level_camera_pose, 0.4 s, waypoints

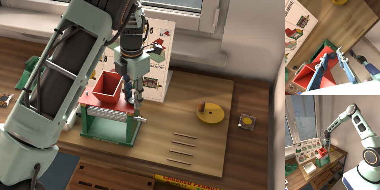R -28 770 777, 0 100 0, 65 0 -76, 34. Base. Camera 948, 0 70 72, 100 0 0
R493692444500600500565500424034 B500500500

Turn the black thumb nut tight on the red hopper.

R493692444500600500565500424016
